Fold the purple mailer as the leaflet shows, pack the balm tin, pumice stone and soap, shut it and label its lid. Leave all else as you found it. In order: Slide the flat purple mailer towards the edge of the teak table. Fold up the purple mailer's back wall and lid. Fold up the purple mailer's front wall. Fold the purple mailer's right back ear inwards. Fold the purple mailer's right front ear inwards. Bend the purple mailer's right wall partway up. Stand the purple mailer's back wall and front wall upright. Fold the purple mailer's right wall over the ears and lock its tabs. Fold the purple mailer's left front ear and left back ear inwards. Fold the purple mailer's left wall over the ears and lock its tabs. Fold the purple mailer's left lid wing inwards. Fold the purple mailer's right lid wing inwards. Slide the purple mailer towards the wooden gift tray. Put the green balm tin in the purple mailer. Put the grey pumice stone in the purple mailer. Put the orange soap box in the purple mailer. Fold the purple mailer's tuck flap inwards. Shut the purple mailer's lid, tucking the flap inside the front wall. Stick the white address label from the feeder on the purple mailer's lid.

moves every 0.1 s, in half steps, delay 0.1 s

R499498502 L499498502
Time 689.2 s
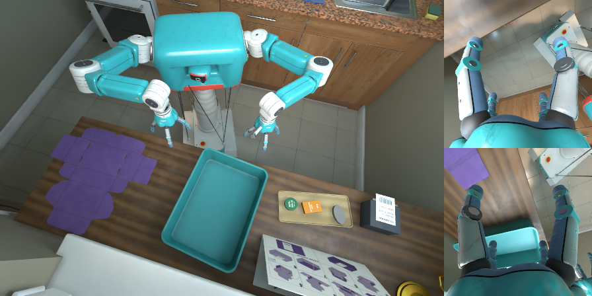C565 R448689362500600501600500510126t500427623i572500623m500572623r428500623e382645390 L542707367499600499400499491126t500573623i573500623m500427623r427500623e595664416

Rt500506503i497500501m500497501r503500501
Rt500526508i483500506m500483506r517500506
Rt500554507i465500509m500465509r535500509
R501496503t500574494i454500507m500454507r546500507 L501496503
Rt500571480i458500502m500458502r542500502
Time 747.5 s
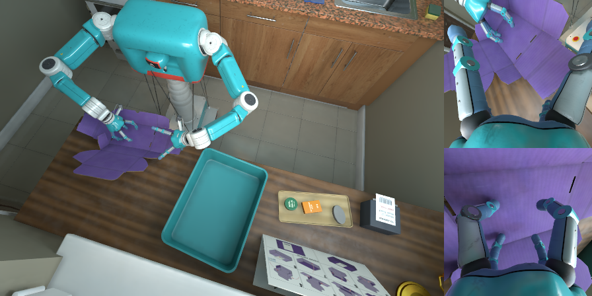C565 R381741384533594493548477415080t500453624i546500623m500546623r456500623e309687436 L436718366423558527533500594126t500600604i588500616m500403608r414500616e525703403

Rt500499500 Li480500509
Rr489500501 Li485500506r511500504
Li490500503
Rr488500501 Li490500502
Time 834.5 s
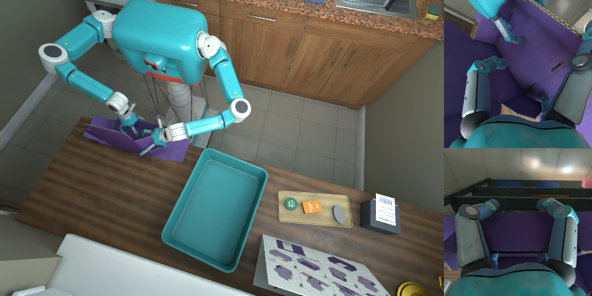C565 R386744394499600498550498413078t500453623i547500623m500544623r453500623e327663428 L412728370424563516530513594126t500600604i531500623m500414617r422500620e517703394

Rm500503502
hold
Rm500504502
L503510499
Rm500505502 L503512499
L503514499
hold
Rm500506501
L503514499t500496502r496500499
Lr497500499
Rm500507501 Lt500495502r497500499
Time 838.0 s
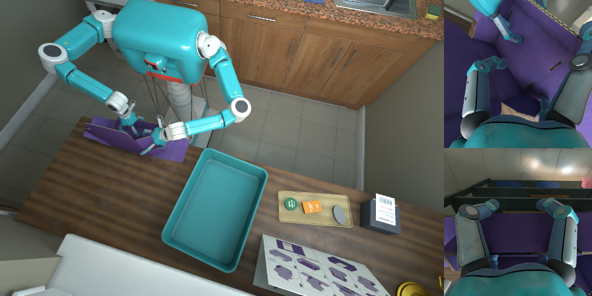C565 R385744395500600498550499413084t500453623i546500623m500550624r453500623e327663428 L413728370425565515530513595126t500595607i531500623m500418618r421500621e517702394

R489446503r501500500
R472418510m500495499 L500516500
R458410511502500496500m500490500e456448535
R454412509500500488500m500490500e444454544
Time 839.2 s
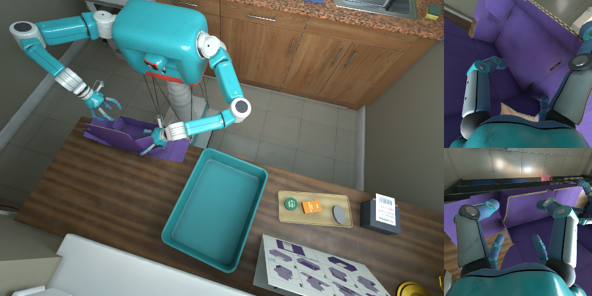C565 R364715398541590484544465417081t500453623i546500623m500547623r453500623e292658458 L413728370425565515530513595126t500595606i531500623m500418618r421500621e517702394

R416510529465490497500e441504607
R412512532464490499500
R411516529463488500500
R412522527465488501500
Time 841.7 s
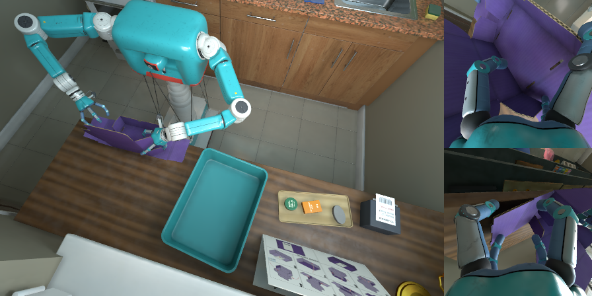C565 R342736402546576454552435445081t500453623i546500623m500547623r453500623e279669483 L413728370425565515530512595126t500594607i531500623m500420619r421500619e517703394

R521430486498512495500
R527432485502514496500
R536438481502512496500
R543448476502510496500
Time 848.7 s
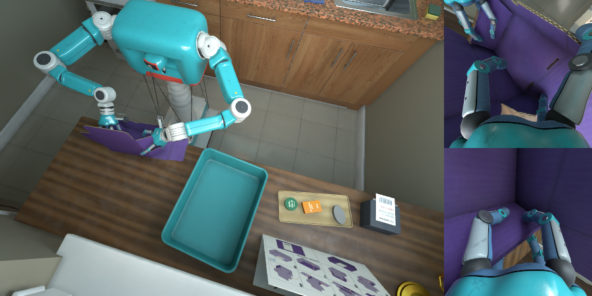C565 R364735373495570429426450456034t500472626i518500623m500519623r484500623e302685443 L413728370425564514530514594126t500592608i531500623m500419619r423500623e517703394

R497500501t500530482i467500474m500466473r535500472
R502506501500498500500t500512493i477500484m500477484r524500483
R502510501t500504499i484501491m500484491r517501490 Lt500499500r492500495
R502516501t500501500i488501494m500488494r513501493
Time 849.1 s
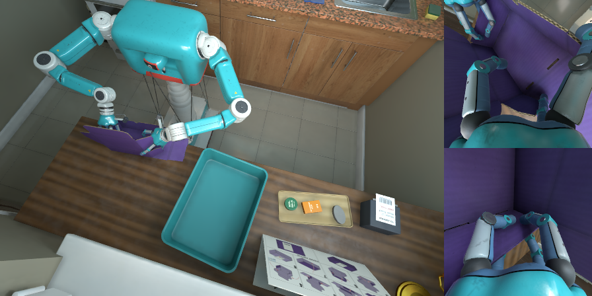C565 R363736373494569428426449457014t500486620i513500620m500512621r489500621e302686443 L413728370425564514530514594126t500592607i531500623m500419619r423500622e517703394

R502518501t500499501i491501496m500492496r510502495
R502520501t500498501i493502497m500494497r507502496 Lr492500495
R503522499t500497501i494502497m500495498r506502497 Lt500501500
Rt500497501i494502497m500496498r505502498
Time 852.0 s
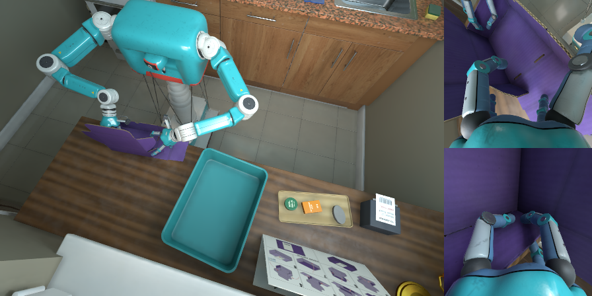C565 R363738373491570429426448458014t500484621i514500621m500511620r491500620e304687441 L423728370424564515520501598126t500591607i531500623m500424622r422500622e526701398

Ri474502482m499478484r524502481
Ri474502482m499478484r524502481 Lr492500495
Ri474502482m499478484r524502481
Rt500512493i475502483m499479485r523502483
Rt500507496i481502489m499485491r517502489 L513498498498500495500
Rt500508496i481502488m499485490r518502488 L529498493497498485500
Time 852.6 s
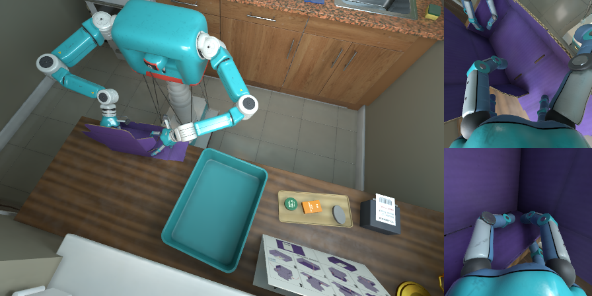C565 R363738373491570429426448458014t500484621i514500621m500511620r491500620e304687441 L423728369425564515520501598126t500591607i531500623m500424622r421500621e525701398

R499500502t500511494i478502486m499482488r520502485 L537498491495498479500r493500495
R497500501i477502485m499481487r521502485 L539496492495498479500r493500494
Rt500509496i481503489m499485491r518502488 L544498486495500479500r495500496
Rt500511495i478503486m499482488r520502486 L553500479496500477500r496500497
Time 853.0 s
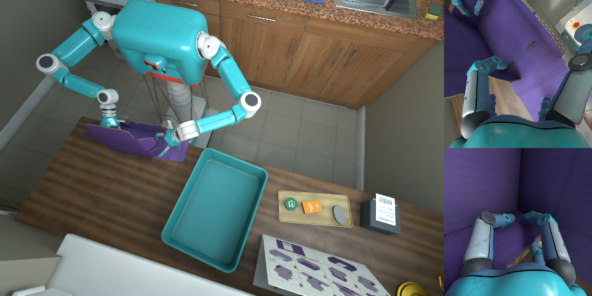C565 R363738373491570429426448458014t500483621i514500621m500511620r491500620e304687442 L431728367435575512519501598126t500591607i531500623m500424622r415500617e528696397

Rt500513493i475503484m499479486r523502483 L542500482497500485500r497500498
Rt500514492i474503482m499478484r524502481
Ri474503482m499478484r524502481 L503498499r498500498
Ri474503482m499478484r524503481 Lr501500500
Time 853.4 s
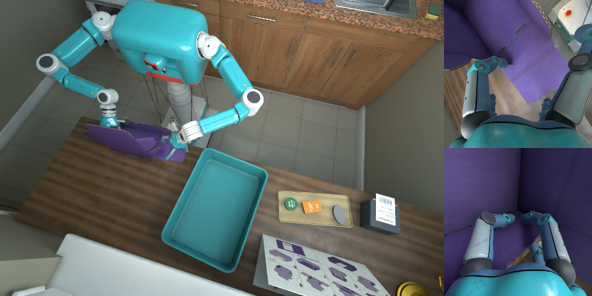C565 R363738373491570429426448458014t500484621i514500621m500511620r491500620e303687442 L438729364441580510519501598126t500591607i531500623m500424622r413500616e530693398

Ri474503482m499478484r524503481 L499498502r501500500
Ri474503482m499478484r524503481 Lr498500498
Ri473503482m499478484r524503481
Ri473503482m499478484r524503481 L500498504
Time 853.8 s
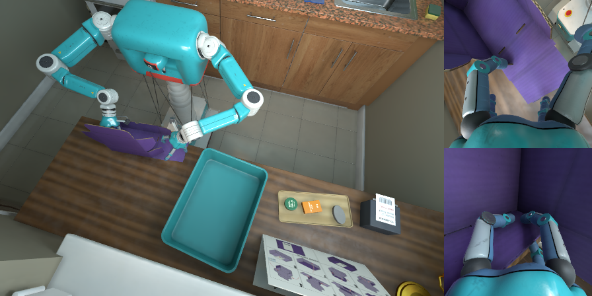C565 R363738373491570429426448458014t500484621i514500621m500511620r491500620e303687442 L438729364441580510519501598126t500591607i531500623m500424622r417500619e530693398

Ri474503482m499478484r525503481
Ri474503482m499478484r525503481
Ri473503482m499478484r525503481
Ri473503482m499478484r525503481
Rt500513493i473503482m499478484r525503481 Li501500500
Ri473503482m499477484r525503481 Lt500497504i508500503r498500499
Ri473503482m499477484r525503481 Lt500491510i522500504m500502501r503500502
Ri473503482m499477484r525503481 Lt500485513i534500501m500503501r508500503
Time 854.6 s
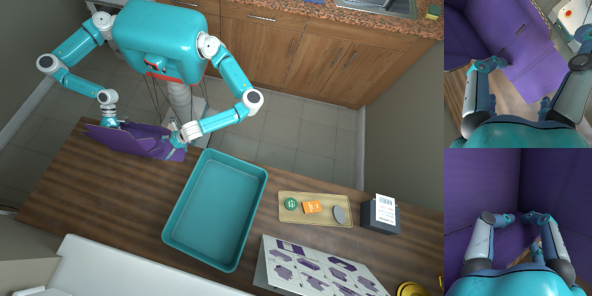C565 R363738373491570429426448458014t500484621i514500621m500511620r491500620e303687442 L438729364441580510519501598126t500590609i535500624m500424622r417500619e530693398

Ri473503481m499477483r525503480 Lt500484511i534500497m500503501r510500504
Ri474503481m499477483r525503480 Lt500489507i523500496r508500503
Ri474503482m499477483r525503480
Ri474504482m499477483r525503480
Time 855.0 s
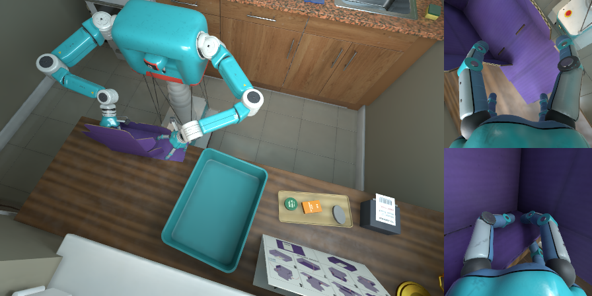C565 R363738373491570429426448458014t500484621i514500621m500511620r491500620e303687442 L438729364441580510519501598126t500574622i568500624m500427623r426500623e530693398

Ri474504482m499477483r525503480
R500502500i473504481m499477483r525503480
R500504500i473504481m499477483r525503480
R500508500i474504482m499477483r525503480
Ri474504482m499477483r525503480
R500510500502502501500i474504482m499477483r524504481
Rt500512494i473504482m499477483r524504481
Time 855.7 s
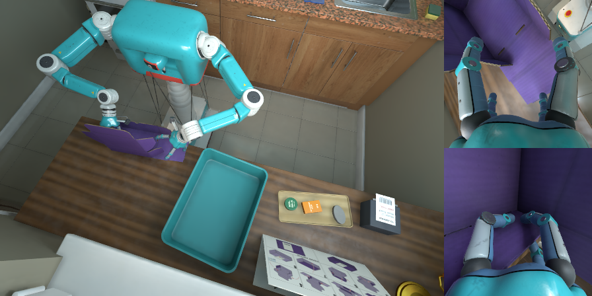C565 R363738373491570429426448458014t500484621i514500621m500511620r491500620e304688442 L438729364441580510519501598126t500573623i572500623m500427623r427500623e530693398

Ri474504482m499477483r524504481
Ri474504482m499477483r524504481
Ri473504482m499477483r524504481
Ri473504482m499477483r524504481
Ri473504482m499477483r524504481
Ri473504481m499477482r524504480 L501498503501498498500t500494500i494500500m500506500r506500500
Ri473504481m499477482r524504480 L503500511501496498500t500488500i488500500m500513500r512500500
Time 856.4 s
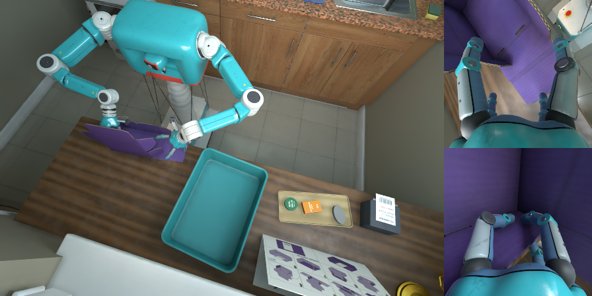C565 R363738373490570429426447459014t500484621i514500621m500511620r491500620e304688441 L438729365441580510519501598126t500572623i572500623m500427623r427500623e530693398

Ri473504481m499477482r524504480 L506500519500492500500t500488500i488500500m500512500r511500500
Ri473504482m499477483r524504481 L506502522500490500500t500490500i489500500m500511500r510500500
Ri473504482m499476483r524504481 L506502522501492498500t500494500i489500500m500511500r510500500
Ri473504481m499476482r524504480 L505502521499492497500t500495500i489500500m500512500r511500500
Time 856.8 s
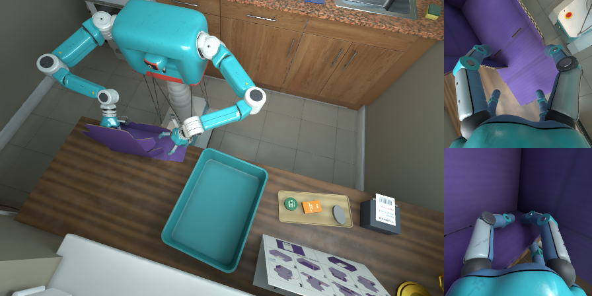C565 R363738373490570429426447459014t500484621i514500621m500511620r491500620e304688441 L439730369442581507513501599101t500558624i556500624m500443623r442500624e533692400

Ri473504481m499476482r525504480 L506502522501490498500t500496500i490500500m500510500r510500500
Ri473504481m499476482r525504480 L506502522500490500500t500494500i496500500m500504500r504500500
Ri473504481m499476482r525504480 L507502520500492500500t500493500i497500500m500503500r504500500
Ri473504481m499476482r525504480 L506502519501492498500t500501500i496500500m500504500r503500500
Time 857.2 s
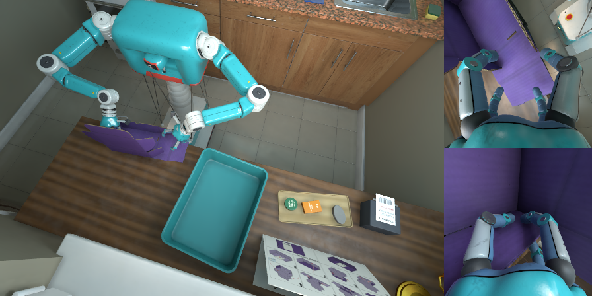C565 R363738373490570429426447459014t500484621i514500621m500511620r491500620e304688441 L440731373442581503506501600086t500551624i548500623m500452623r451500624e537691403

Rt500511494i473504481m499476482r525504480 L503502520501490498500t500491500i479500497m500521497r521500497
Ri473504481m499476482r525504480 L501502519500490500500t500498500i499500500m500501500r502500500
Ri473504481m499476482r525504480 L496502516500492500500t500496500r498500500
Ri473504481m499476482r525504480 L492502511501492498500
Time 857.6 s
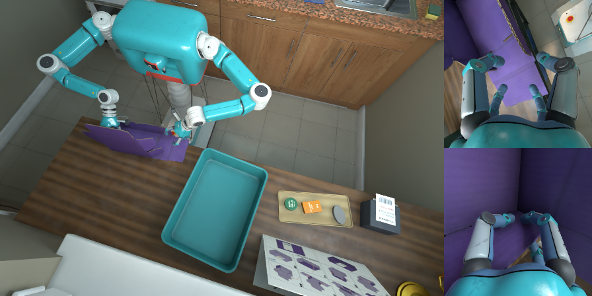C565 R363738373490570429426447459014t500484621i514500621m500511620r491500620e304688441 L441731377442582499499500600075t500547624i542500623m500459623r458500623e539690404

Ri473504481m499476482r525504480 L486504508499490497500
Ri473505481m499476482r525504480 L481504506499490497500e490498490
Ri473505481m499476481r525504480 L477504505501492498500
Ri473505481m499476481r525504480 L476504503501492498500m500499500
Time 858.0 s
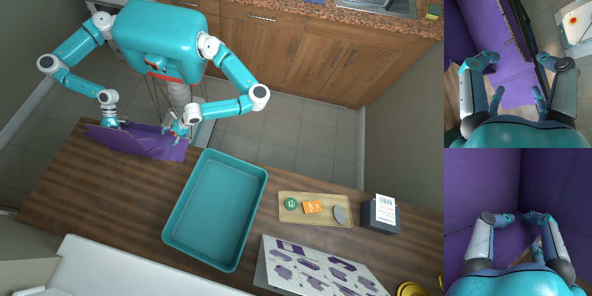C565 R363738373490570429426447459014t500484621i514500621m500511620r491500620e304688441 L438733379444583495492501600079t500547624i546500623m500454623r454500623e537690403

Ri473505481m499476481r525504480 L480504503500492500500
Ri473505482m499476482r525504480 L489502503
Rt500511495i473505482m499476482r525504480
Ri473505482m498476482r525504480
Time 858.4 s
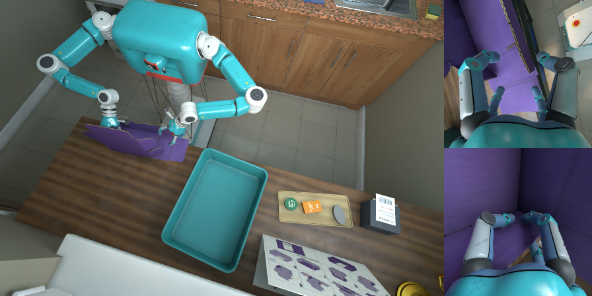C565 R363738373490570429426447459014t500484621i514500621m500511620r491500620e304688441 L434733379444583493488500599080t500547624i546500623m500454623r454500623e534692401

Ri473505482m498476482r525504480
Ri473505481m498476481r525504479
Ri473505481m498476481r525505479
Ri473505481m498476481r525505479 L501500498
Ri473505481m498476481r525505479 L502500496
Ri473505481m498476481r525505479
Ri473505481m498476481r525505479
Ri473505481m498476481r525505479
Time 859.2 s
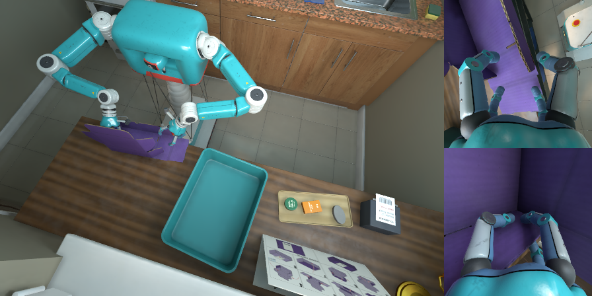C565 R363738373490570429426447459014t500484621i514500621m500511620r491500620e304688441 L435734379444583493488500599080t500547624i546500623m500454623r454500623e534692401

Ri473505481m498475481r525505479 L498498499
Ri473505481m498475481r525505480 L494498485
Rt500510495i474505481m498475481r525505480 L488498464501502498500
Ri474505482m498475481r525505480 L479498454501506498500
Ri474505482m498475481r526505479 L472496455498510499500
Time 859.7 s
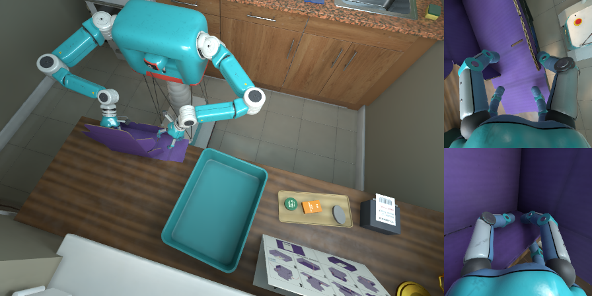C565 R363738373490570429426447459014t500483621i514500621m500511620r491500620e304688441 L433734374445583494489500599080t500547624i546500623m500454623r454500623e532692399

Ri474505481m498475481r526505478 L462494465499516497500
Ri474505481m498475481r526505478 L451492478500522496500t500499499
Ri474505482m498475481r526505479 L444492494500524496500
Ri474505481m498475481r526505478 L442494509498524495500
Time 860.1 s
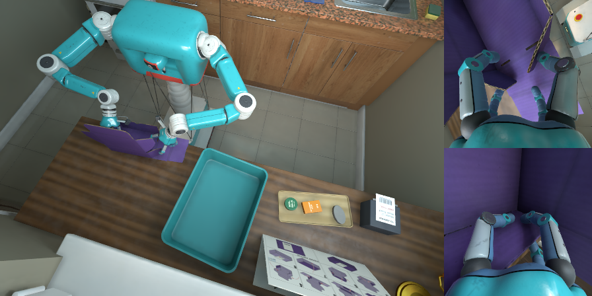C565 R363738373490570429426447459014t500483621i514500621m500511620r491500620e304688441 L423733368447585503505500600079t500546623i546500623m500453623r454500623e519694392

Ri474505482m498475481r526505479 L443496517499520493500t500501500
Ri474505482m498475481r525505480 L443496517498514492500
Ri474505482m498475481r525505480 L441496516497510489500
Ri474505482m498478484r526505478 L439496515498508487500
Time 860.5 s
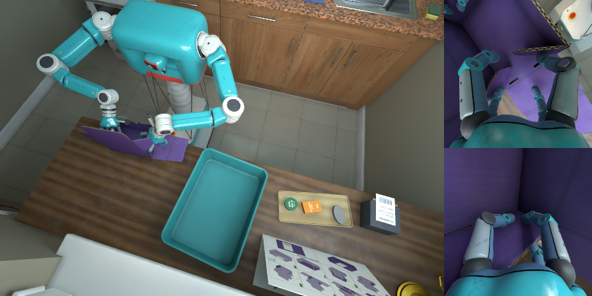C565 R362739373490570429426447459014t500483621i514500621m500511620r492500620e304688441 L413732370452587507516501599078t500545623i546500623m500454623r454500623e509693389

Ri474505482m498478484r525505479 L456496510499506490500t500503501
Ri474505482m498475481r524505480 L481498506
Ri474505482m498475481r524505480 Lt500502500m500498500
Ri474505482m498475481r525505480
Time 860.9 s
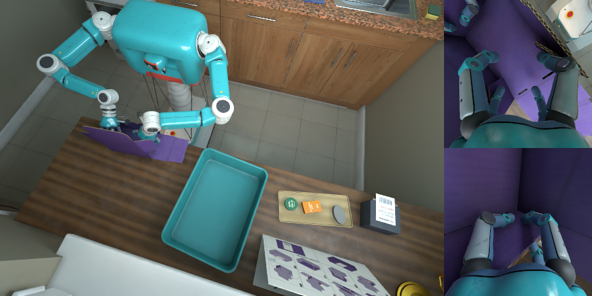C565 R363739373490570429426447459014t500483621i514500621m500511620r491500620e304688441 L406732372457590509520500598080t500547624i546500623m500455623r454500623e498692386

Ri474505482m498475481r525505480
Ri474505482m498475481r525505480 L520498493500500504500m500498500
Ri474506482m498475481r525505480 L549498486501500510500e558502511
Ri474506482m498475481r525505480 L571494482502500513500m500497500
Ri474506482m498475481r525505480 L577490485503502515500m500497499
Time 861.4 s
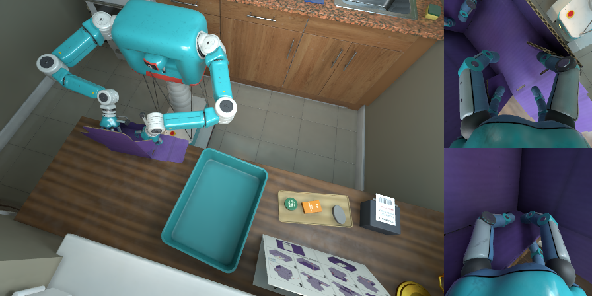C565 R363738373490570429426447459014t500483621i514500621m500510620r492500620e304688441 L412732370453588509520501598080t500547623i546500623m500454623r454500623e508692388

Ri474506482m498475481r524505480 L573482499499504513500t500499500
Ri474506482m498475481r524505480 L569472515492510511500t500499500
Ri474506481m498476481r525505480 L554474523483516507500m500501500
Ri474506481m499475480r524505480 L538488523476520503500
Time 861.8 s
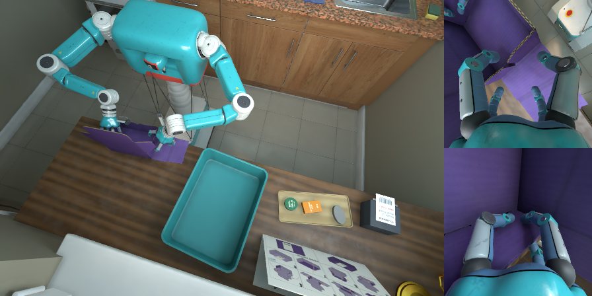C565 R363738373489570429426447459014t500483621i514500621m500510620r492500620e304688441 L427728371445583508525507597082t500547623i546500623m500452623r454500623e525691395

Ri474506481m499475480r525505480 L525496521473522503500
Ri473506481m499475480r524505480 L520500518471522502500
Ri473506481m499475480r524505480 L519502515472522501500
Ri473506481m499475481r525505480 L517502514472522501500
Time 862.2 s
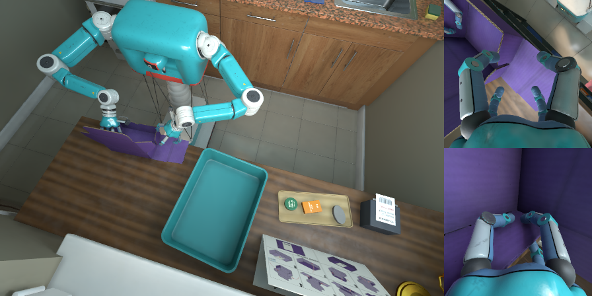C565 R363739373489570429426447459014t500483621i514500621m500510620r492500620e304688441 L433727375445583501538524589081t500547623i546500623m500453623r454500623e530691398

Ri473506481m499475480r524505480 L517502514472524501500
Ri473506481m499475480r524505479 L517502514470524500500
Ri473506481m499475480r524505479 L516502516470522502500
Ri473506481m499476481r524505480 L516502516471522502500
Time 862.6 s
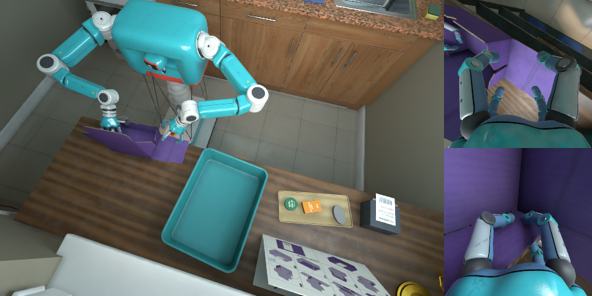C565 R363739373489570429426447459014t500483621i514500621m500510620r491500620e304688441 L437728378444582491553544572081t500547623i546500623m500453623r454500623e537689403

Ri473506481m498477483r524505480 L517504514472522501500
Ri473506481m498477483r524505480 L517504514472522501500
Rt500510495i473506481m499476482r524505480 L516504516472522501500
Ri473506481m499476481r524505480 L519504515472522501500
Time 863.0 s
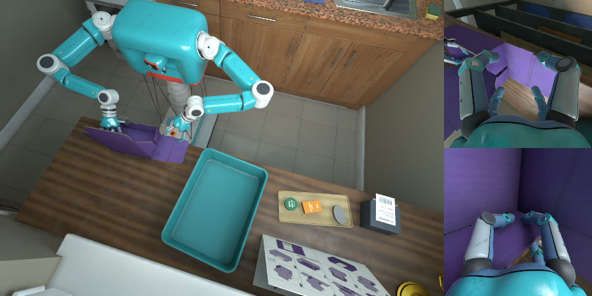C565 R363739373489570429426447459014t500483621i514500621m500510620r491500620e304688441 L440729381441579484562557554081t500547623i546500623m500453623r454500623e542689406

Ri473506481m499476482r524506480 L517504514471522502500
Ri473506481m499476482r524506480 L517502514471522502500
Ri473506481m499476482r524506480 L512500511479516500500
Ri473506481m499476482r524506480
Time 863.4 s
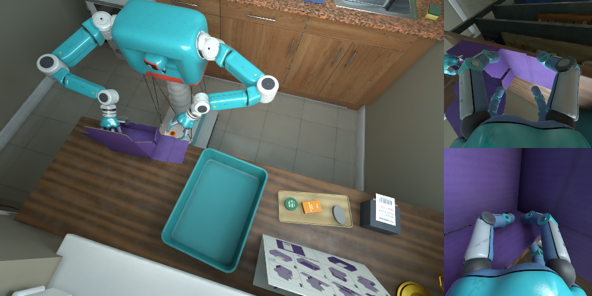C565 R363739373489570429426447459014t500483621i514500621m500510620r491500620e304688441 L444730384437574478568567530081t500547623i546500623m500453623r454500623e548687412

R501512503i473506481m499476482r524506480
Ri473506481m499476482r524506480
R501510503i473506481m499476481r524506480 L500500500
Ri473506481m499476481r524506480 L503522495
Ri473506481m499475481r524506480 L506552485500502500500
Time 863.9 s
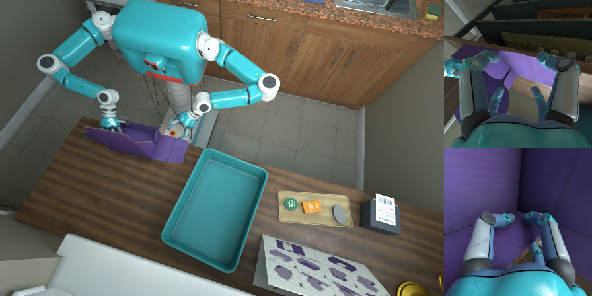C565 R363739373489570429426447459014t500483621i514500621m500510620r491500620e304688441 L444730384437574477569568525081t500547623i546500623m500453623r454500623e549686413

Ri473506481m499476481r524506480 L504558472
Ri473506481m499476482r524506480 L498542458
Ri473506481m499476482r524506480 L493510455e483504481
Ri473506481m499476481r524506480 L491478463
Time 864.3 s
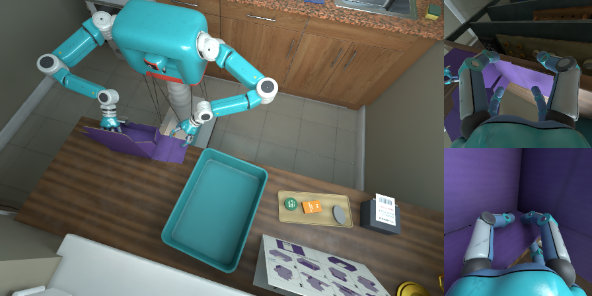C565 R363739373489570429426447459014t500483621i514500621m500510620r491500620e304688441 L445741378436574477569568525081t500547623i546500623m500453623r454500623e547692413

Ri473506481m499476481r524506480 L490452476
Ri473506481m499478483r525506479 L491434488500498500500
Ri473506481m499478484r525506479 L487428495502494501500
Ri473506481m499478484r525506479 L479430497504490502500
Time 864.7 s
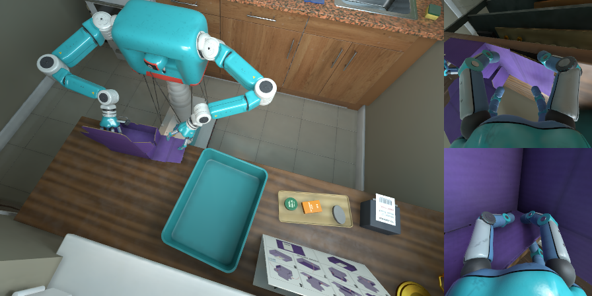C565 R363739372489570429425447460015t500483621i514500621m500511620r492500620e304688441 L443733373436574477569568525082t500548623i546500623m500453623r454500623e545688409

Ri474506481m499478484r525506479 L469436499504488502500t500498501
Ri474506481m499478484r525506479 L460440498504488502500
R503512504i474506481m499478484r525506479 L454446497504488502500t500497501
Ri474506481m499478484r525506479 L451454494502488501500t500497500
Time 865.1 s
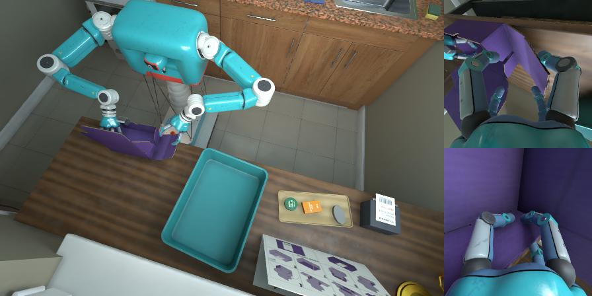C565 R363739372489570429425448460015t500483621i514500621m500511620r492500620e304688441 L437719372438574474566568532082t500548624i546500623m500453623r454500623e540684404

R503510504502496501500i474506481m499478484r525506479 L454466475504484502500
Ri474506481m499478484r525506479 L461478454506476506500t500496499i496500499m500504500r503500499
R503512504i474506481m499478484r525506479 L473488446510470508500t500490499i489500498m500512499r509500498
Ri474506482m499478484r525506480 L481492451510466508500t500483499i482500497m500519498r512500498
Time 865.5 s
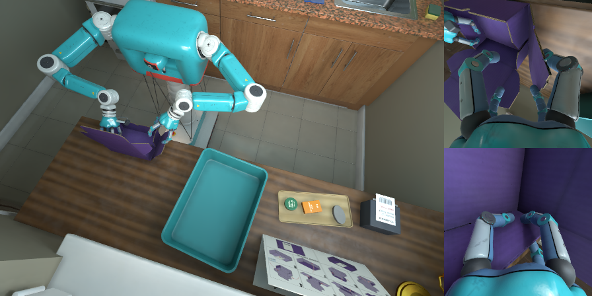C565 R362739372488570429425448461015t500482622i514500621m500511620r492500620e304688441 L428712368440574469561567542086t500553623i546500623m500453623r460500623e530684397

Ri474506482m499478484r524506480 L483492465509464509500t500484500i488500499m500513499r503500500
R506510506i474506482m499477484r524506480 L478490481510462510500t500488500i498500500m500502500r492500502
Ri474506482m499477484r524506480 L476488494510462510500t500492500i506500501m500494501r483500504
Ri474506482m499477484r525506480 L472488501510462510500t500493500i508500501m500491501r479500505
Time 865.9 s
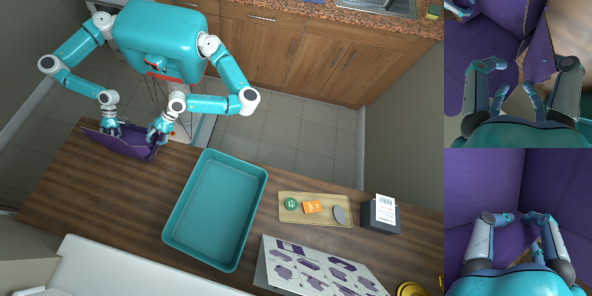C565 R362738372486571431424448462015t500482622i514500621m500511620r492500620e305688440 L424709361445572458542568561072t500553622i533500622m500467622r481500617e522686392

Ri474506481m499478483r524506480 L471490507512460511500t500492501i508500501m500492501r477500506e458500481
Ri474506481m499478483r524506480 L469494510512460511500i506500501m500494501r475500507
Ri474506481m499478483r524506480 L469496506511458513500t500487502i505500501r471500508
R510512508t500517490i474500483m500478484r522500484 L468502501510456515500m500497500
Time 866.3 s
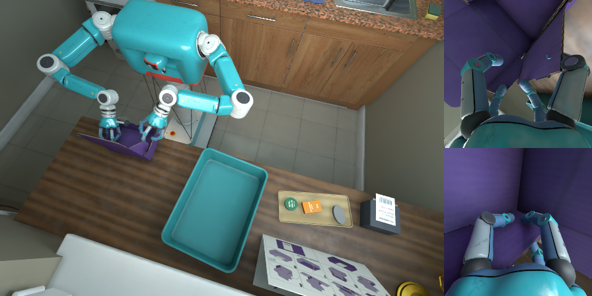C565 R362738372488571430425448460015t500483621i514500621m500511620r492500620e304687441 L419707363451572451525566571087t500559621i540500623m500459623r487500615e516685390

L462508498509454516500i503500500m500496500r468500508
R517512511 L458510493511448522500
L458518489512440532500t500484502
R531512515 L459528484513432539500t500483502i499500500m500499500r499500500
